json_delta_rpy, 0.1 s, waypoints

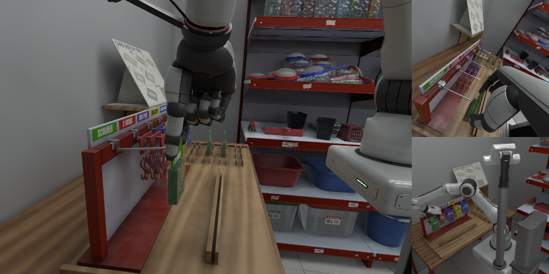R 608 241 244, 18 -2 -98, 0 -100 2, 43, tips 22 23 177, 22 109 178, 9 64 89, -14 61 79, -31 59 72. Base. Camera 518 644 356, 9 -97 -24, -99 -10 4

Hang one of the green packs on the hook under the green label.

{"arm": {"position": {"x": 6.2, "y": 2.8, "z": -0.8}, "rotation": {"roll": 1.2, "pitch": -0.4, "yaw": 0.6}, "grip": 0.20, "thumb": {"thumb_x": 0.9, "thumb_y": 11.7, "thumb_z": -1.1}, "index": {"index_x": 0.9, "index_y": -10.7, "index_z": -1.1}, "middle": {"middle_x": 0.0, "middle_y": -0.3, "middle_z": 0.0}, "ring": {"ring_x": -0.3, "ring_y": -0.4, "ring_z": 0.1}, "little": {"little_x": 0.9, "little_y": -0.7, "little_z": 0.4}}, "base": {"forward": -0.1, "left": -0.1, "turn_left": 0.0}}
